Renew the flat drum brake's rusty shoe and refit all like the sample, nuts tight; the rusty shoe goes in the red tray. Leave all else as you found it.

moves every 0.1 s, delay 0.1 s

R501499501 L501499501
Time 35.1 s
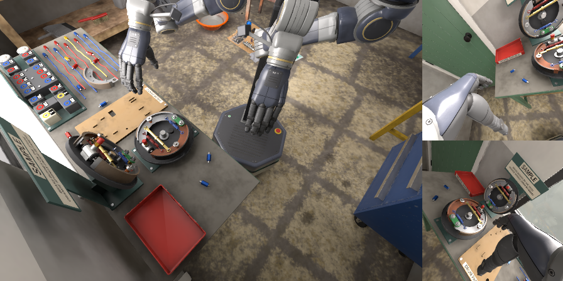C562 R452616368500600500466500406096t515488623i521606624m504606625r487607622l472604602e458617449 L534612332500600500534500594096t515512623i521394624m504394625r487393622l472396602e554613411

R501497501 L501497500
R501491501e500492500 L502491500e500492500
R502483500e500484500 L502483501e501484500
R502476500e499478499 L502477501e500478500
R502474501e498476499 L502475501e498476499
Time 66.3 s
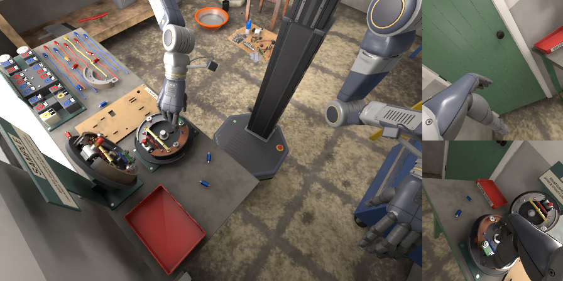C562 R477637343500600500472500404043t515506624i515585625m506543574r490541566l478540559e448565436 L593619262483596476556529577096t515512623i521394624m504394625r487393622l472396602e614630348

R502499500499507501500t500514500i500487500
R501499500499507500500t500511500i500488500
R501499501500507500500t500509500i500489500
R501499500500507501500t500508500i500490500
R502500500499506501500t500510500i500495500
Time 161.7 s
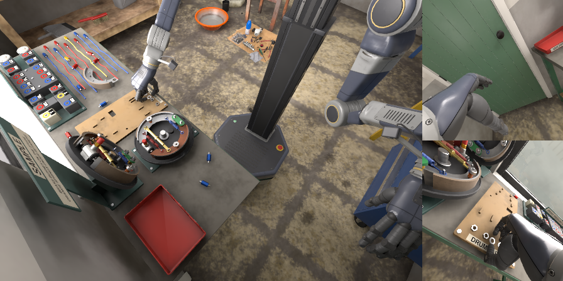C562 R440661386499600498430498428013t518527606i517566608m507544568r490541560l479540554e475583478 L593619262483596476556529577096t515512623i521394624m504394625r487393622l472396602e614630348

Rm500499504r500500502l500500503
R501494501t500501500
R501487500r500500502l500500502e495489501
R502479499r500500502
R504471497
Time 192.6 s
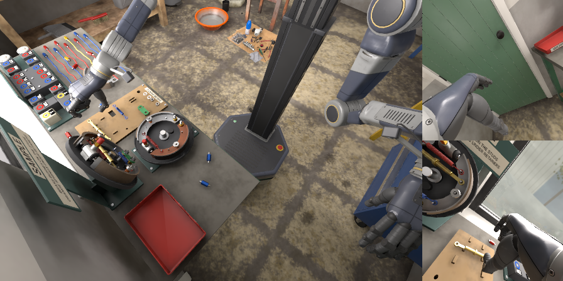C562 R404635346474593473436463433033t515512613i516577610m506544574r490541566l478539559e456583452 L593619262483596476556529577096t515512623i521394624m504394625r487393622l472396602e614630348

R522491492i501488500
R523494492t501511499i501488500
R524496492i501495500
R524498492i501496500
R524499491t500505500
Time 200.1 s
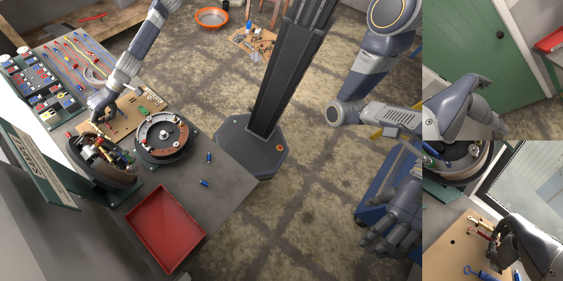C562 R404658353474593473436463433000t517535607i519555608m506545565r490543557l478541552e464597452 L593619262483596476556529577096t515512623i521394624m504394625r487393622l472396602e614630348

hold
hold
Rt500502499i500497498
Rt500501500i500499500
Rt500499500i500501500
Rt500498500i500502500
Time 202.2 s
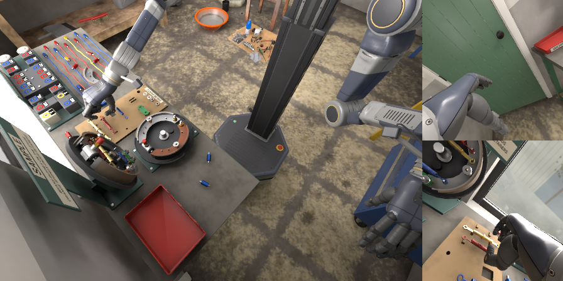C562 R406647351474593473436463433013t517527607i518566608m506543574r490540566l479539559e462591455 L593619262483596476556529577096t515512623i521394624m504394625r487393622l472396602e614630348

R537473484503500497500e490486495
R544483480506500494500
R547492479507500494500
R548496479506500495500e491501476
R548499478505499495500e492503473
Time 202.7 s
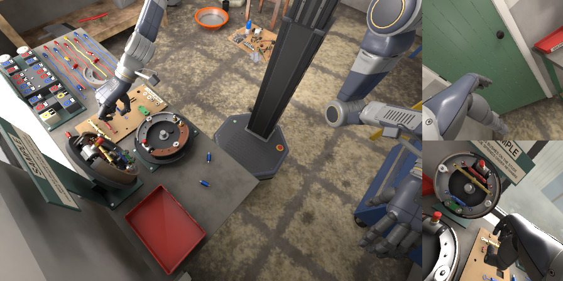C562 R428637342481596481433473431013t517527607i518566608m506543574r490540566l479539559e458587451 L593619262483596476556529577096t515512623i521394624m504394625r487393622l472396602e614630348

R548499479505499495500e493505469
R548499479505500495500e494506465
R548499479505500495500e495505462
R548500479505500495500e497505459
R547500479504500495500e500505458
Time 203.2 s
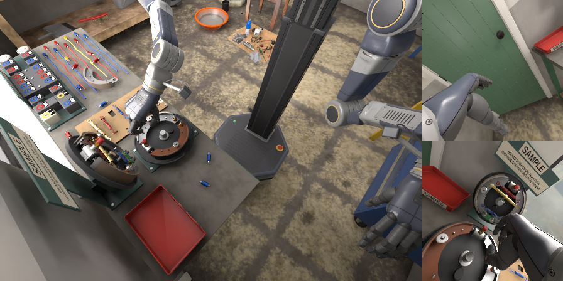C562 R454637331490599490431486429013t517527607i518566608m506543574r490540566l479539559e454589433 L593619262483596476556529577096t515512623i521394624m504394625r487393622l472396602e614630348

R543502481504500495500e502504459
R537505484505500496500e504504463
R528510489503500497500e506506474
R518513493
R509513497
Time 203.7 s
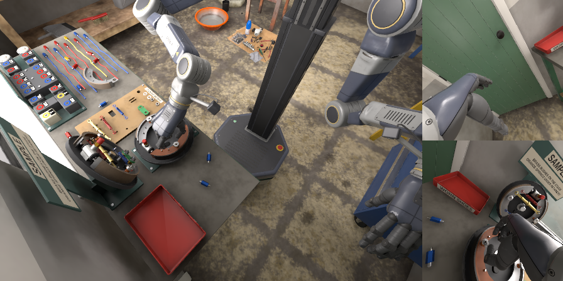C562 R474640323497600497431496428013t517527607i518566608m506543574r490540566l479539559e456592414 L593619261483596476556529577096t515512623i521394624m504394625r487393622l472396602e614630348

R503510500
R500508501
R500507501
R500504501
hold
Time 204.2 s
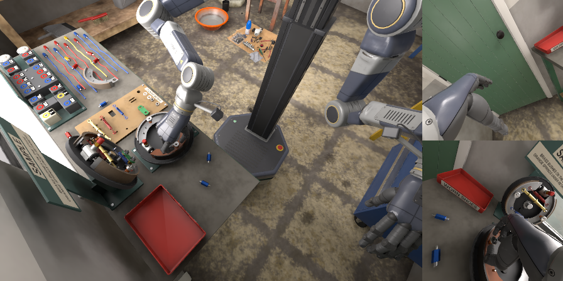C562 R476645322497600497431496428013t517527607i518566608m506543574r490540566l479539559e458595413 L593619262483596476556529577096t515512623i521394624m504394625r487393622l472396602e614630348

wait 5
Rt500505500i500494500
hold
hold
Rt500502499i501494499
Rt500502498i501495497
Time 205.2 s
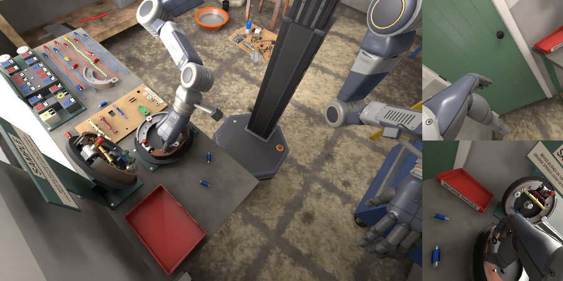C562 R476645322497600497431496428007t517531607i518561609m506543574r490540566l479539559e458595413 L593619262483596476556529577096t515512623i521394624m504394625r487393622l472396602e614630348

Rt501509495i502489494m500500497r500501498l500500498
Rt501511494i502488492r500500497
Rt501512494i503486493m500500497l501500497
R500499501t501513494m500500497r500500497
Rm500500497r500500497l501501497
Rt501516491i502484490m500500497
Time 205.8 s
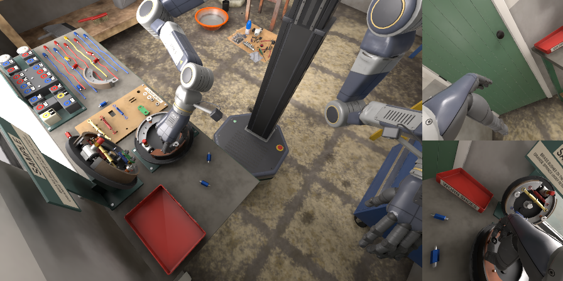C562 R475645322497600497430496428006t519531607i520560608m506543570r490540563l479539557e458595413 L593619262483596476556529577096t515512623i521394624m504394625r487393622l472396602e614630348

Rt501519489i502482488m500500497r500500497l500500498
Rm500500497l500500498
Rt501515492i503485491m500500497r500501497l500500498
Rt501512493i503487492m500500497l500501498
R501498502t501514492i503485491m500501498l500501498
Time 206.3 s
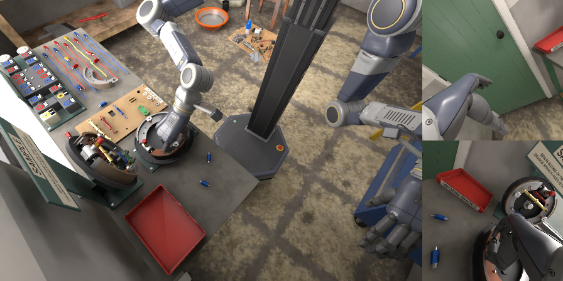C562 R475645322497600497431496428005t518532607i518560608m506543566r490540558l479540553e458595413 L593619261483596476556529578096t515512623i521394624m504394625r487393622l472396602e614630348

R501497501m500501498r499501499
R501495501t500517491i501483490m500501499l500501499
R501494501t501519488i503481487m500501499r500501499
R501493501t502522486i504478485r500501499
R501492501t502524483i504476482r500502499
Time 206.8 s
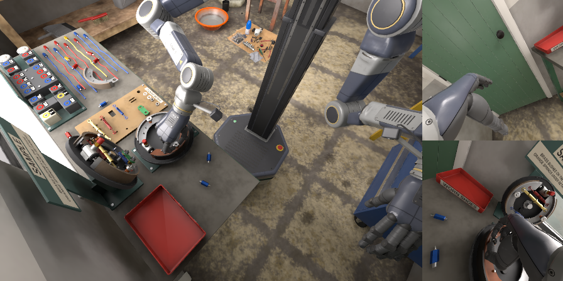C562 R475645322497600497431496428005t519532607i519560609m506545563r490542557l478542551e458595413 L593619261483596476556529578096t515512623i521394624m504394625r487393622l472396602e614630348

R501490502t503526481i506475480
R500492502t501524484i506475479
R500491501t501525482i506472477
R499493503t500522486i507473477
hold
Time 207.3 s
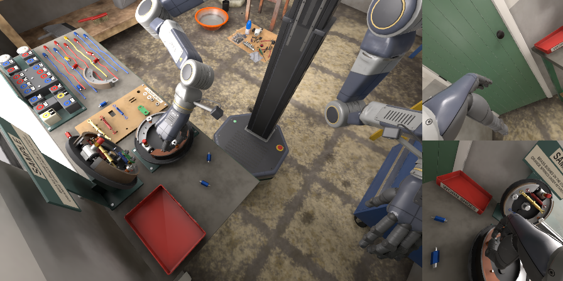C562 R475642322497600497431496428000t520537604i518559609m506545562r490543556l478542551e458594413 L593619262483596476556530577096t515512623i521394624m504394625r487393622l472396602e614630348

Rt502519487i505480485
R500500500t498497504i499500503m500498512r500497510l501497509
Rt498500504
Rt498502502i500500501
Rt500506497i501492495m500501502r500500502l500500501
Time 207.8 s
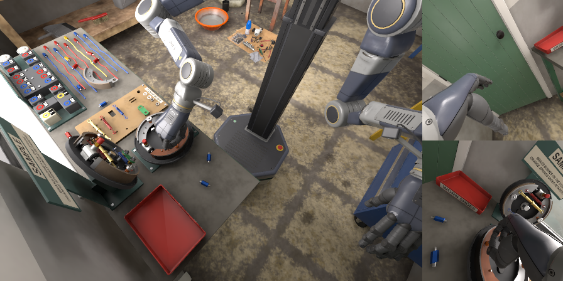C562 R475642322497600497431496428000t518540605i519552608m507543571r490540563l479539558e457594413 L593619261483596476556529577096t515512623i521394624m504394625r487393622l472396602e614630348

Rt502513491i504485489m500500497r500500497l501500497
Rt502509494i503488492m500500498r500500498l501500498
Rt501505496i502494495
Rt500496500i500504498m500500501r500500501l500500501
Rt500488500i499513500m500501502r500500502
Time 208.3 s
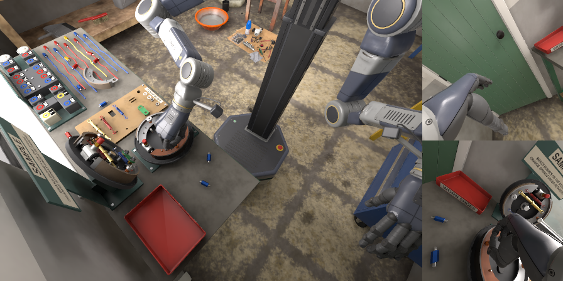C562 R475642322497600497431496428000t518541605i521551607m507543572r490540563l479539558e457594413 L593619262483596476556529577096t515512623i521394624m504394625r487393622l472396602e614630348

Rt500487502i497515501m500501503r500500502l500500501
Rt500490501r500500502l500500501
Ri498504501
Ri499500500
Rt499500500
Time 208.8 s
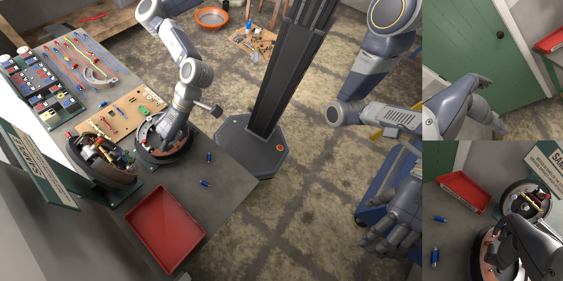C562 R475642322497600497431496428012t518528606i518566608m507544575r490540566l479539559e457594413 L593619262483596476556529577096t515512623i521394624m504394625r487393622l472396602e614630348

R500502501501500499500t500501501i500499500
R499505502
R499506502502500498500t500501500
R499507502
R500507501501500499500
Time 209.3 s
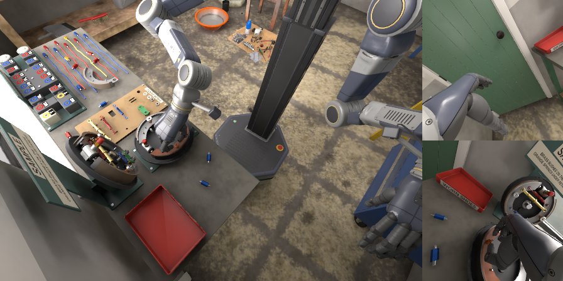C562 R475644323499600499431499428010t518529607i518565608m507544575r490540566l479539559e458594413 L593619262483596476556529577096t515512623i521394624m504394625r487393622l472396602e614630348

R500506501
R501505501
R500505501
R500504501
hold
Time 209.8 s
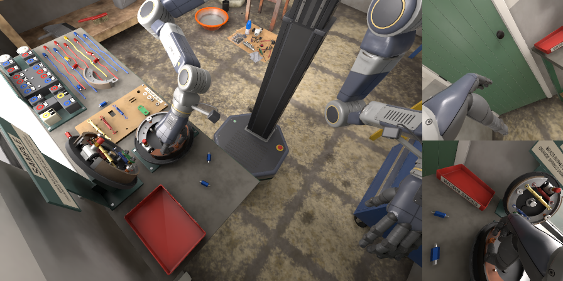C562 R475647323500600500431500428010t518529606i518565608m507544575r490540566l479539559e458596413 L593619262483596476556529577096t515512623i521394624m504394625r487393622l472396602e614630348

hold
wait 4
Rt500504500i500495500
hold
Rt500504500i501495500
Ri501495500
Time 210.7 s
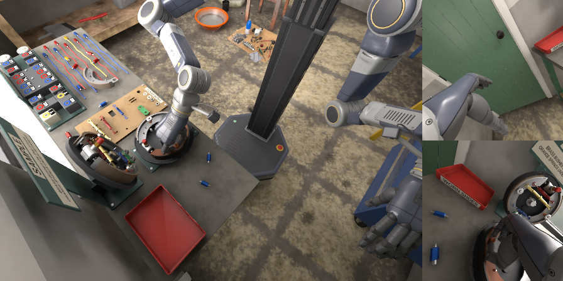C562 R475648323500600500431500428005t517532606i518561608m507544575r490540566l479539559e459596414 L593619262483596476556529577096t515512623i521394624m504394625r487393622l472396602e614630348

Rt500502500i501495500
Rt500499500i500499500
Rt500500499i500499499m500500499r500500499
Rt501503497i501497497m500500497r500500497l500501498
Rt501505497i501495497l501500497
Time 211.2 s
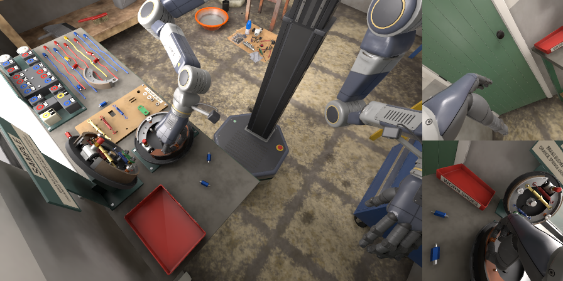C562 R475648323500600500431500428003t517533606i519558608m507544574r490540566l479539559e459596413 L593619262483596476556529577096t515512623i521394624m504394625r487393622l472396602e614630348

Rm500500497r500500497l501501497
Rt500505499i500494498m500500497r500500497l501501497
Rt500503500i500496499m500500497r500500497
R500498501t499501500i500497499m500500497r500500497l500500498
R500495501m500500497r500501498l500501498
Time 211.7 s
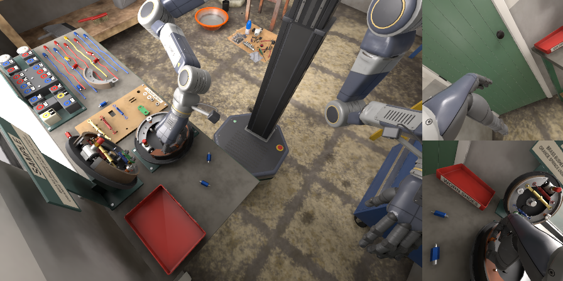C562 R475648323500600500431500428001t518534606i518557608m507544569r490540561l479540555e459596413 L593619262483596476556529577096t515512623i521394624m504394625r487393622l472396602e614630348

R500492501t500501499m500500497
R501491501l500501500
R501490501
R501490500e497494497
R500491500e497493497
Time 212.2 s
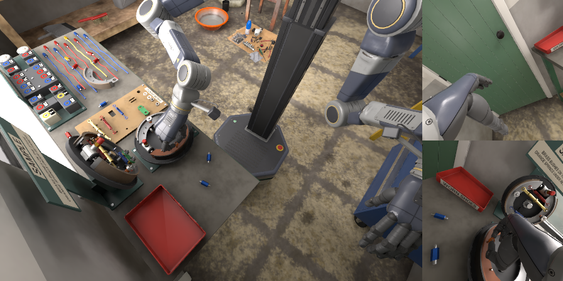C562 R475643323500600500431500428001t518534606i518557608m507544566r490541559l479541554e458595413 L593619262483596476556529577096t515512623i521394624m504394625r487393622l472396602e614630348

R500491501
R499490502
R496489504
R490489508
R482492514
